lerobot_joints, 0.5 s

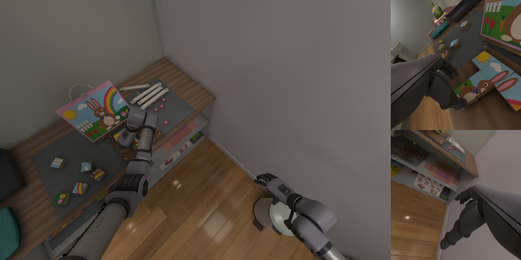R joints -50 51 133 29 -36 4, 261 -330 96, 0 0 -100, 86 52 0, 96, tips 15 -12 123, 26 105 124, 5 106 125, -16 106 122, -40 102 103. L joints 33 0 53 -29 -109 127, 506 366 72, 1 0 -100, 65 -76 1, 61, tips 15 -9 125, 24 -84 126, 5 -85 125, -12 -41 61, -27 -38 56. Torso joints 600. Base. Head 1 64. Camera 222 1 832, 43 1 -90, 2 -100 0
{"right_j1.pos": -50.2, "right_j2.pos": 51.2, "right_j3.pos": 132.9, "right_j4.pos": 28.7, "right_j5.pos": -36.1, "right_j6.pos": 4.3, "right_grip.pos": 100, "right_thumb_x.pos": 15.1, "right_thumb_y.pos": -12.1, "right_thumb_z.pos": 123.1, "right_index_x.pos": 25.9, "right_index_y.pos": 105.4, "right_index_z.pos": 124.4, "right_middle_x.pos": 5.0, "right_middle_y.pos": 106.3, "right_middle_z.pos": 125.3, "right_ring_x.pos": -16.1, "right_ring_y.pos": 106.2, "right_ring_z.pos": 121.7, "right_little_x.pos": -39.7, "right_little_y.pos": 102.1, "right_little_z.pos": 103.2, "left_j1.pos": 32.8, "left_j2.pos": 0.0, "left_j3.pos": 53.0, "left_j4.pos": -29.1, "left_j5.pos": -108.7, "left_j6.pos": 126.5, "left_grip.pos": 63, "left_thumb_x.pos": 14.8, "left_thumb_y.pos": -8.6, "left_thumb_z.pos": 124.6, "left_index_x.pos": 23.9, "left_index_y.pos": -84.0, "left_index_z.pos": 125.5, "left_middle_x.pos": 5.0, "left_middle_y.pos": -84.5, "left_middle_z.pos": 125.5, "left_ring_x.pos": -11.5, "left_ring_y.pos": -41.4, "left_ring_z.pos": 60.6, "left_little_x.pos": -27.2, "left_little_y.pos": -38.0, "left_little_z.pos": 55.6, "t1.pos": 600.3, "forward.pos": 0.0, "left.pos": 0.0, "turn_left.pos": 0.0, "pan.pos": 0.9, "tilt.pos": 64.4}

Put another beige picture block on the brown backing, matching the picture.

{"right_j1.pos": -50.2, "right_j2.pos": 51.3, "right_j3.pos": 132.9, "right_j4.pos": 28.6, "right_j5.pos": -36.1, "right_j6.pos": 4.4, "right_grip.pos": 100, "right_thumb_x.pos": 15.0, "right_thumb_y.pos": -12.0, "right_thumb_z.pos": 123.1, "right_index_x.pos": 25.9, "right_index_y.pos": 105.4, "right_index_z.pos": 124.4, "right_middle_x.pos": 5.0, "right_middle_y.pos": 106.3, "right_middle_z.pos": 125.3, "right_ring_x.pos": -16.1, "right_ring_y.pos": 106.2, "right_ring_z.pos": 121.8, "right_little_x.pos": -39.7, "right_little_y.pos": 102.0, "right_little_z.pos": 103.2, "left_j1.pos": 23.1, "left_j2.pos": 14.4, "left_j3.pos": 68.8, "left_j4.pos": -22.2, "left_j5.pos": -103.5, "left_j6.pos": 104.5, "left_grip.pos": 63, "left_thumb_x.pos": 14.8, "left_thumb_y.pos": -9.5, "left_thumb_z.pos": 124.6, "left_index_x.pos": 24.3, "left_index_y.pos": -84.4, "left_index_z.pos": 125.5, "left_middle_x.pos": 5.0, "left_middle_y.pos": -85.0, "left_middle_z.pos": 125.5, "left_ring_x.pos": -11.5, "left_ring_y.pos": -40.4, "left_ring_z.pos": 65.6, "left_little_x.pos": -27.2, "left_little_y.pos": -38.0, "left_little_z.pos": 58.6, "t1.pos": 600.3, "forward.pos": 0.0, "left.pos": 0.1, "turn_left.pos": 0.0, "pan.pos": 0.9, "tilt.pos": 64.4}
